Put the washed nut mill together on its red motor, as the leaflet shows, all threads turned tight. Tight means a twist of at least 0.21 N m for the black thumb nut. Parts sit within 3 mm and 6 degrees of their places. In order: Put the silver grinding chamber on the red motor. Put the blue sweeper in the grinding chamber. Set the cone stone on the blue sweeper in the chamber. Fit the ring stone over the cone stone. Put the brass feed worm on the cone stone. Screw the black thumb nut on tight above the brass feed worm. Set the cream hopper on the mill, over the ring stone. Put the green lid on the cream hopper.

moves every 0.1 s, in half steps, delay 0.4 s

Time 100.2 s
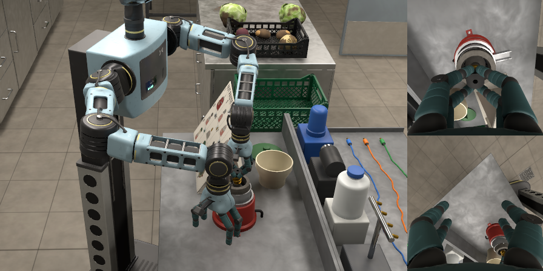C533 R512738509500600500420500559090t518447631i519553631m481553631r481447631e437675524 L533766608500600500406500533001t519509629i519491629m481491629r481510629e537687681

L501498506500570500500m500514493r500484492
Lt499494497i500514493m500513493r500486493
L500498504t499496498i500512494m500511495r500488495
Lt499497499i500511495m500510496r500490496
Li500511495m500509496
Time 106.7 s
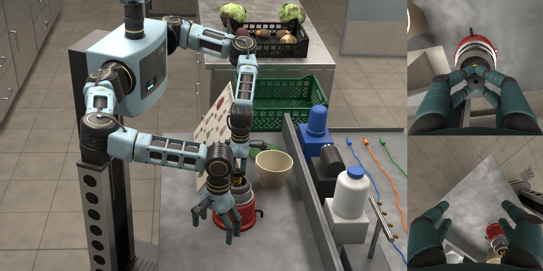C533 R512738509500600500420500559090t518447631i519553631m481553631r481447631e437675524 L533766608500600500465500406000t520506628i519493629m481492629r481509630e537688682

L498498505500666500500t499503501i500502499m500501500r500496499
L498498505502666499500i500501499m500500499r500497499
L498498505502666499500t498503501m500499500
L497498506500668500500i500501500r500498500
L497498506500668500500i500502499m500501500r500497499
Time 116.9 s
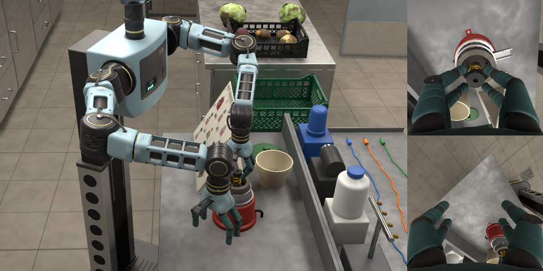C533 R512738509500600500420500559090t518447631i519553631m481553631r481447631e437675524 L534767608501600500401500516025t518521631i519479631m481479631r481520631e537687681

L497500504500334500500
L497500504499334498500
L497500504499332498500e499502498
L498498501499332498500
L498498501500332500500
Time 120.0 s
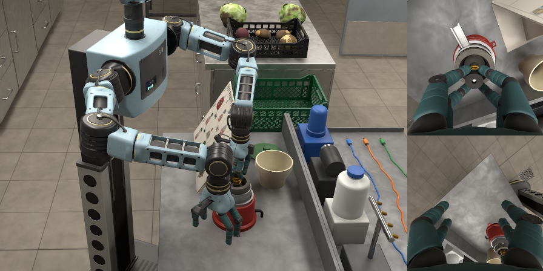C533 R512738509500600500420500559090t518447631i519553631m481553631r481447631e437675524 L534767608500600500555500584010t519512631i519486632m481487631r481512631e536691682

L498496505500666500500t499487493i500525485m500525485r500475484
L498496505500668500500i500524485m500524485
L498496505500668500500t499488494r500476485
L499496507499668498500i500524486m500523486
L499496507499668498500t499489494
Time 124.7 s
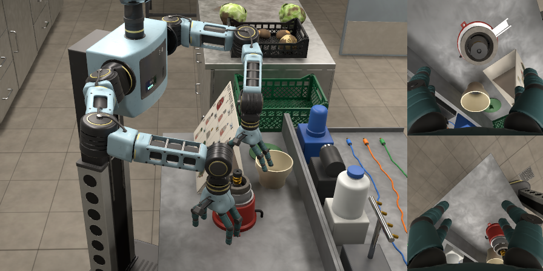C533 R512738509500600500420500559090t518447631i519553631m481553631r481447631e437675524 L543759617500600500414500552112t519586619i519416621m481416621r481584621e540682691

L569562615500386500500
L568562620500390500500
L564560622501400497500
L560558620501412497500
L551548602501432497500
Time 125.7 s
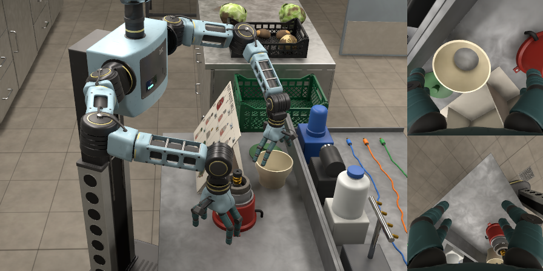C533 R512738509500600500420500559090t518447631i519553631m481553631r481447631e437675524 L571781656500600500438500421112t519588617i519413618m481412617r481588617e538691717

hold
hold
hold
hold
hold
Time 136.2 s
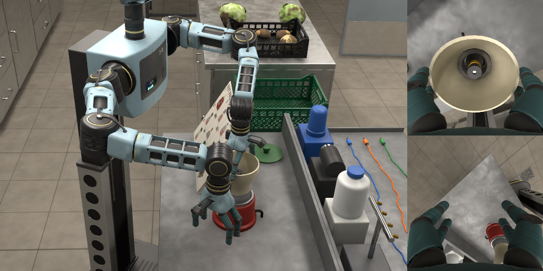C533 R512738509500600500420500559090t518447631i519553631m481553631r481447631e437675524 L533759607500600500451500413112t519579623i519419622m481417621r481579622e537682681

L555472623500490500500e514474613
L563490637500488500500r500501499e507482626
L566502642500488500500
L566516642501488502500
L564526643503488501500
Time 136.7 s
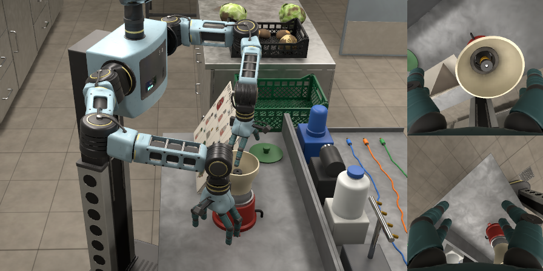C533 R512738509500600500420500559090t518447631i519553631m481553631r481447631e437675524 L538749617501600500454500411112t519589617i519412618m481411617r481588618e539677690

L562542639503486501500
L558554637502486499500
L555568631502486499500
L551580627500486500500
L548588622500486500500e473526560
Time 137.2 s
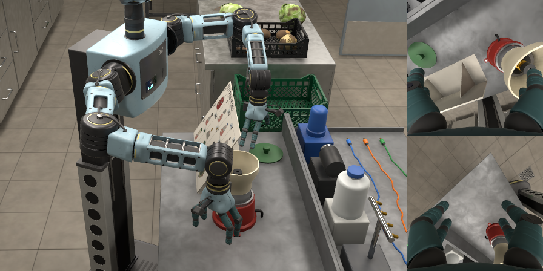C533 R512738509500600500420500559090t518447631i519553631m481553631r481447631e437675524 L551751643500600499461500408112t519589617i519413618m481411617r481587618e539675715

L544594619502486499500e475526550
L542596616502488499500
L542600616502488499500
L542598616501490497500
L542598616501490497500
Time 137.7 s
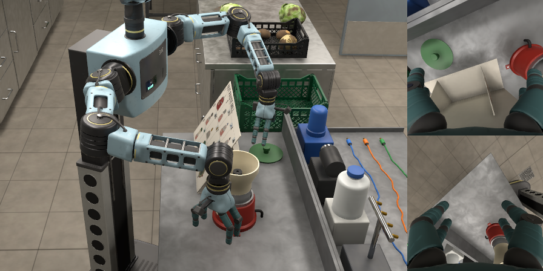C533 R512738509500600500420500559090t518447631i519553631m481553631r481447631e437675524 L562765667500600499470499405112t519589617i519413618m481411617r481587618e534681732

L541596617501490497500
L541594614499490498500
L537582601
L528566580501494497500
L517542552
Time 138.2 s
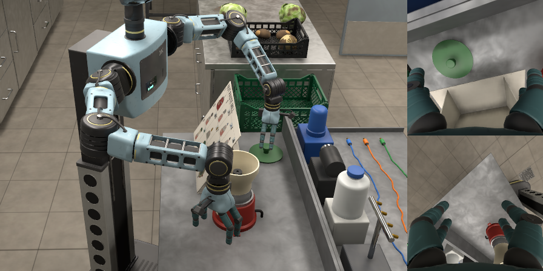C533 R512738509500600500420500559090t518447631i519553631m481553631r481447631e437676524 L570784689500600500477500403112t519589617i519413618m481411617r481587618e530687739

hold
L503506510
hold
L498500501500500500500
hold
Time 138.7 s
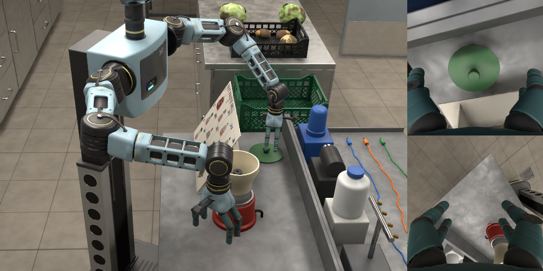C533 R512738510500600500420500559090t518447631i519553631m481553631r481447631e437676524 L577798706500600500482500402112t519589617i519413618m481411617r481587618e528693740

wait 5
L499498498
L498498496
hold
hold
hold
hold
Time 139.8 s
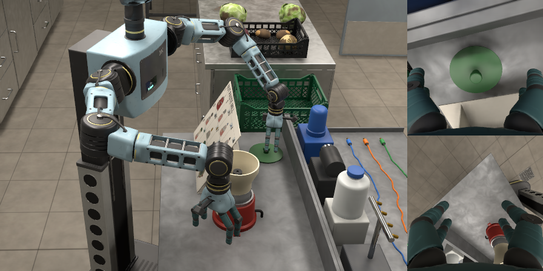C533 R512738509500600500420500559090t518447631i519553631m481553631r481447631e437676524 L577799706501600500482500402112t519589617i519413618m481411617r481587618e528694739

L496510500t500487508i500513508m500513508r500487508
L496522500
L496536500i500512508
L497542499t500490506i500510506m500509505r500489506
L497540499498502501500t500495503i500502501m500505503r500498501
L497534499t500491504i500514506m500515507r500486506
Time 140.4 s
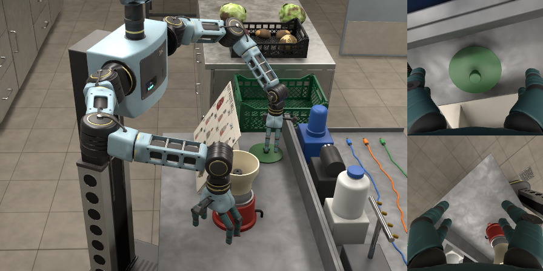C533 R512738509500600500420500559090t518447631i519553631m481553631r481447631e437676524 L577799706501600500482500402112t519584621i519417621m481415620r481583621e528694739

L496522502500500500500t500496502i500505503m500504502r500497502
Lt500497502m500503502
Li500501501m500501501r500499501
Lt500487505i500518506m500519507r500482506
Lt500472507i500541506m500542507r500459507
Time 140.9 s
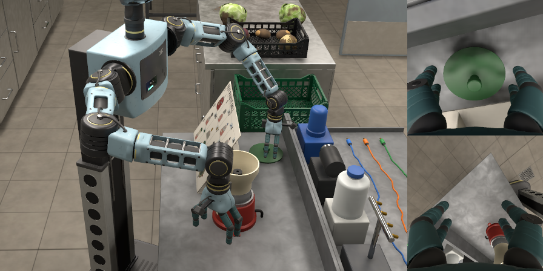C533 R512738509500600500420500559090t518447631i519553631m481553631r481447631e437676524 L576807705500600499481499402112t519570628i519430629m481430628r481569629e529698736

Lt500489504i500516504m500517505r500484505
Lt500509497i500488496m500496497r500504497
Lm500496497r500504497
Li500480495m500518500r500483500
Lm500521501r500479501
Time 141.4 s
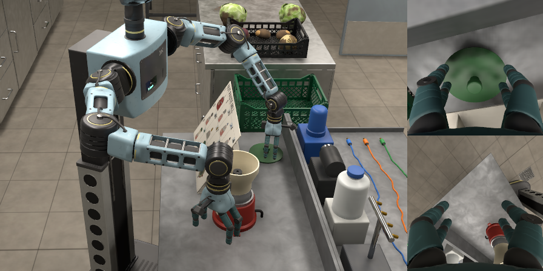C533 R512738509500600500420500559090t518447631i519553631m481553631r481447631e437676524 L576808705500600500482500402082t519552635i519454636m481453636r481547636e529699735

Lm500521500r500479500
Lm500520498r500480498
Lm500519497r500481497
Lm500517497r500483497
Lm500516496r500486497
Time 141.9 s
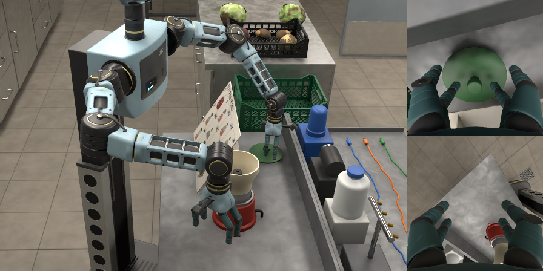C533 R512738509500600500420500559090t518447631i519553631m481553631r481447631e437676524 L576808705500600500482500402112t519566631i519435631m481466635r481535635e529699735

Lm500517495r500483496
Lm500518494
Lr500483495
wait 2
L499476498
L497450490e500468513
L496420468e501454518
L491402441e506448511
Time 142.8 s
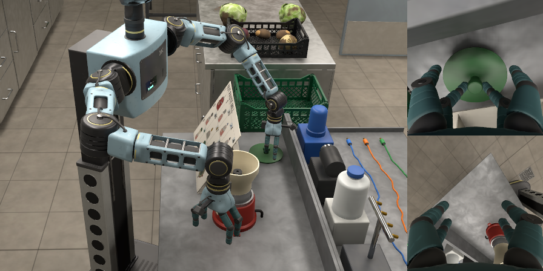C533 R512738509500600500420500559090t518447631i519553631m481553631r481447631e437676524 L576808705500600500482500402112t519566631i519434631m481480634r481520634e529699735

L486396416
L484396399
L484398390
L484400386
L483400384
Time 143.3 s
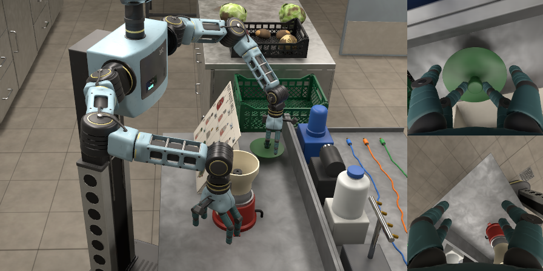C533 R512738510500600500420500559090t518447631i519553631m481553631r481447631e437675524 L576796700500600500482500402112t519566631i519434631m481480634r481520634e529693738

L483400384499498503500
L481400385
L482400387e528464439
L482400387e525462437
L482400387e524460428
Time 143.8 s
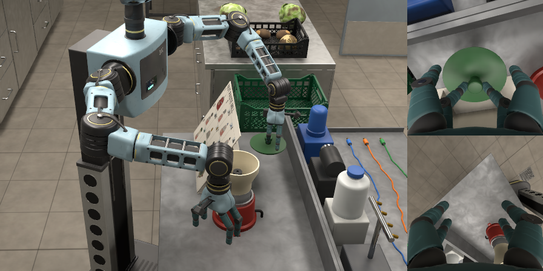C533 R512738509500600500420500559090t518447631i519553631m481553631r481447631e437675524 L573777679501600500482500402112t519566631i519434631m481480634r481520634e532686734

L481402385500498500500
L478404384
L471410384
L460418381
L446432379
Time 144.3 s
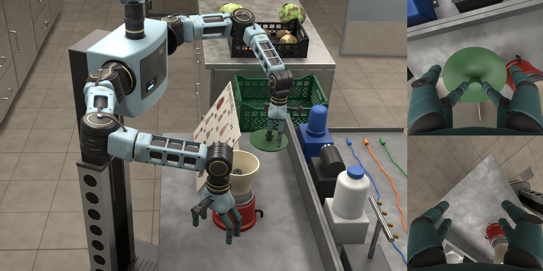C533 R512738509500600500420500559090t518447631i519553631m481553631r481447631e437675524 L570758657500600500483500402112t519567631i519434631m481480634r481520634e537679724

L429448382
L412466388
L400482395
L388498404e490494414
L386508412498498501500e486496416
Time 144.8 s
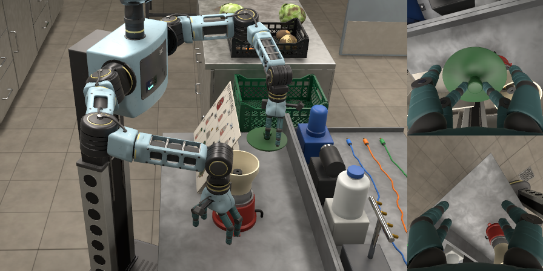C533 R512738509500600500420500559090t518447631i519553631m481553631r481447631e437675524 L563742633500600500483500401112t519567631i519434631m481480634r481520634e540673707

L397512428
L416510446
L445506466
hold
hold
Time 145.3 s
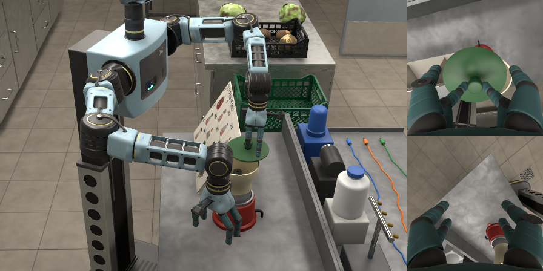C533 R512738509500600500420500559090t518447631i519553631m481553631r481447631e437675524 L542740612500600500484500401112t519567631i519434631m481480634r481520634e538671687

hold
hold
hold
hold
hold
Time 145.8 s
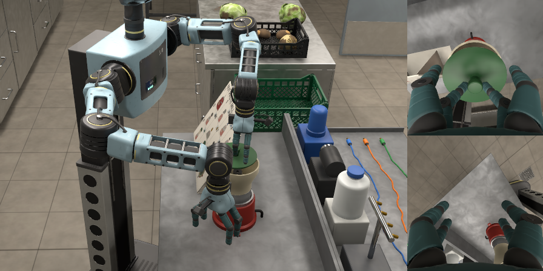C533 R512738509500600500420500559090t518447631i519553631m481553631r481447631e437675524 L535741607500600500484500401112t519567631i519434631m481480634r481520634e537671683

hold
hold
hold
L499498507
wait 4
L505502502
L512506500
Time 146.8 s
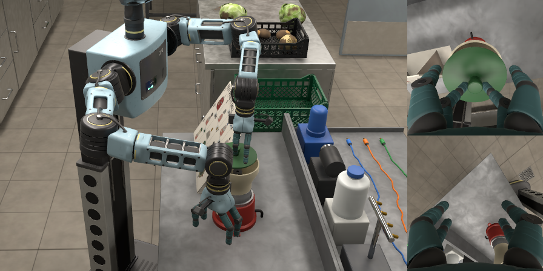C533 R512738509500600500420500559090t518447631i519553631m481553631r481447631e437675524 L535741608500600500484500401112t519567631i519434631m481480634r481520634e537671683

L513514500
L513518500
L509522500
L504524503499500498500
L501524502
L499524503
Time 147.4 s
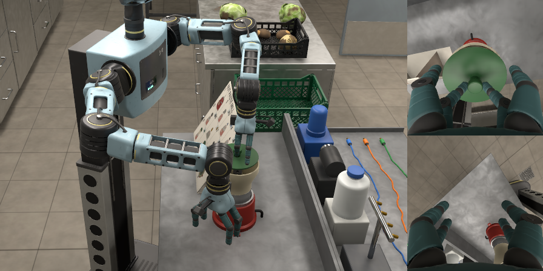C533 R512738509500600500420500559090t518447631i519553631m481553631r481447631e437675524 L537743607500600500484500401112t519567631i519434631m481480634r481520634e537672683

hold
hold
hold
L497500504
hold
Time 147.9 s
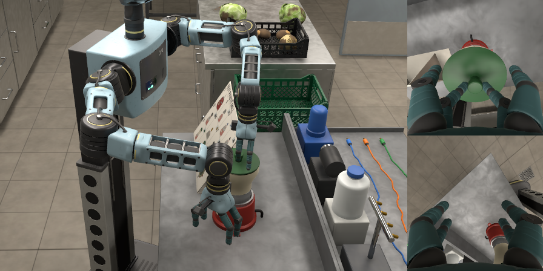C533 R512738509500600500420500559090t518447631i519553631m481553631r481447631e437675524 L538748607500600500484500401112t519567631i519434631m481480634r481520634e537674682

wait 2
L499500503500502500500m500513496r500487496
Lm500505499r500496499
Lt500501500i500499500m500499500r500501500
L499496503t500504498i500496498m500497499r500503499
L498478505500498500500t500506497i500494497m500495499r500505499
L499458507t500515490i500484490m500474496r500526496
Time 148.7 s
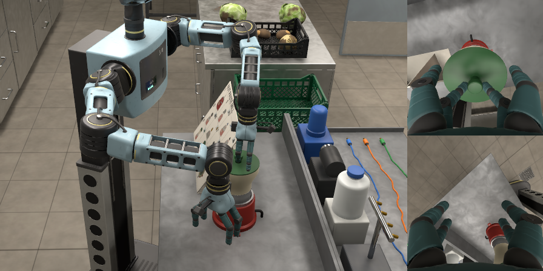C533 R512738509500600500420500559090t518447631i519553631m481553631r481447631e437675524 L538748607500600500484500401112t519567631i519434631m481480634r481520634e537675682

L498438517m500464497r500535497
L496430534t500506496i500492495m500458497r500541497
L493434563t500497502i500501500m500471498r500528498
L492446591t500492505i500507504m500485498
L491458614t500491506i500510506m500495499r500505499
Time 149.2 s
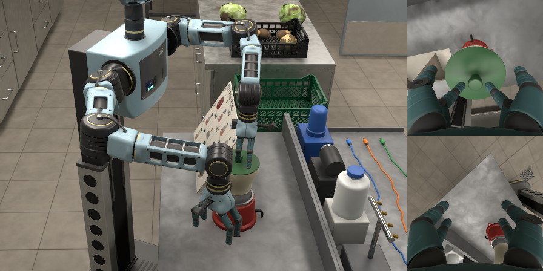C533 R512738509500600500420500559090t518447631i519553631m481553631r481447631e437675524 L538745607500600500484500401112t519576625i519425626m481468633r481533633e537674683

L492470627t500490506i500511506
L490478633i500509505
L490484628
L489488610e484492600
L491492589
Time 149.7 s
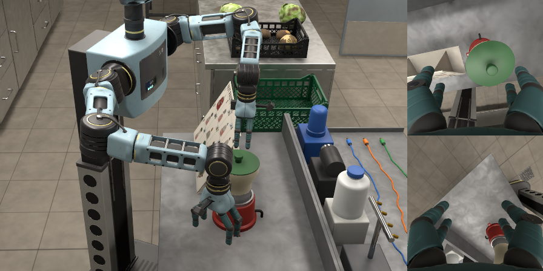C533 R512738509500600500420500559090t518447631i519553631m481553631r481447631e437675524 L537734621501600499485499401112t519573627i519426626m481433630r481567631e539667695

L495494557
L497498531
hold
hold
hold
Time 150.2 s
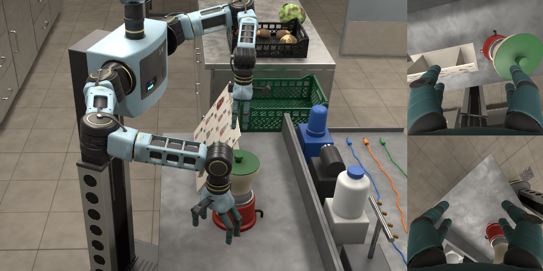C533 R512738509500600500420500559090t518447631i519553631m481553631r481447631e437675524 L536731643501600499484499401112t519567630i519433630m481433630r481567631e537665720

hold
hold
hold
hold
hold
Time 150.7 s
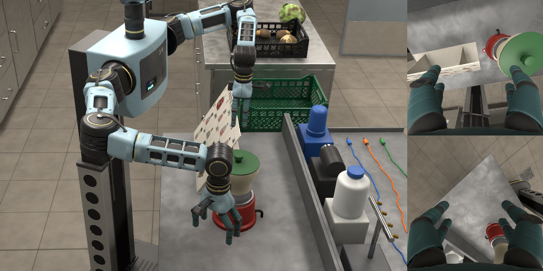C533 R512738509500600500420500559090t518447631i519553631m481553631r481447631e437675524 L536731645500600500484500401112t519567630i519433630m481433630r481567631e536665721

hold
hold
hold
hold
hold
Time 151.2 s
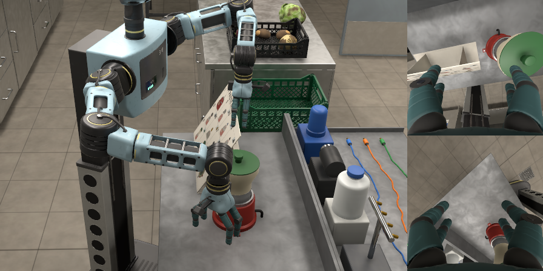C533 R512738509500600500420500559090t518447631i519553631m481553631r481447631e437675524 L536731645500600500484500401112t519567630i519433630m481433630r481567631e536665721

done
